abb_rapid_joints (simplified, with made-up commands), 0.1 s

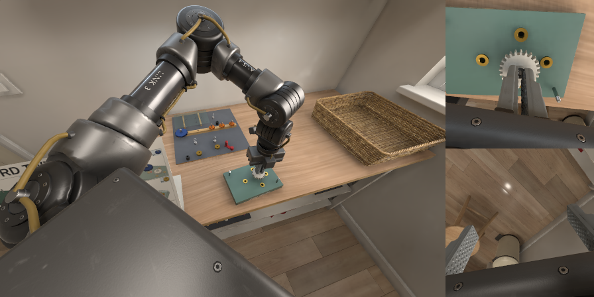R joints 141 49 -123 129 -77 29 -123, 403 -338 1071, -1 0 -100, 96 29 -1, 110. L joints 109 12 -113 115 -65 9 54, 447 96 917, 0 0 -100, 69 -73 0, 6. Torso joints 698. Base. Head 33 49. Camera 116 43 1391, 55 36 -75, 55 -83 0
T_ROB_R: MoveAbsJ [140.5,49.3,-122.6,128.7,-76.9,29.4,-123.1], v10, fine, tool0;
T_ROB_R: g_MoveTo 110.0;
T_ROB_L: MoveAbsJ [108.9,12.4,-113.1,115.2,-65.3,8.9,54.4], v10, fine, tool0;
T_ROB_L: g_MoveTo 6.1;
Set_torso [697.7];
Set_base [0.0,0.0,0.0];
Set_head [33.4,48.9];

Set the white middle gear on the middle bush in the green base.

T_ROB_L: MoveAbsJ [108.7,12.4,-113.2,115.1,-65.3,8.6,54.5], v20, fine, tool0;
T_ROB_L: g_MoveTo 0.0;
